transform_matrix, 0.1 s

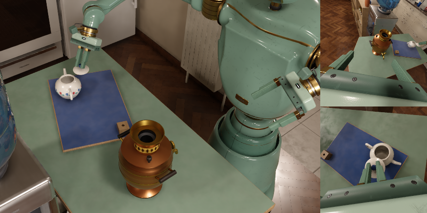R 526 -535 139, 52 18 -84, 33 -95 0, 14. L 442 217 389, 69 -45 -57, -53 -85 2, 110. Base. Camera 1227 534 1147, -53 -48 -70, -71 71 6
right matrix: 0.793 0.326 0.515 0.526 0.273 -0.945 0.178 -0.535 0.545 0.000 -0.838 0.139; gripper: 0.014
left matrix: 0.490 -0.533 0.689 0.442 -0.287 -0.846 -0.450 0.217 0.823 0.022 -0.568 0.389; gripper: 0.110
base: 0.000 0.000 0.000

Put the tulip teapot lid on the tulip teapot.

right matrix: 0.789 0.330 0.518 0.547 0.277 -0.944 0.180 -0.540 0.548 0.001 -0.836 0.139; gripper: 0.000
left matrix: 0.490 -0.533 0.690 0.442 -0.287 -0.846 -0.450 0.217 0.823 0.022 -0.567 0.389
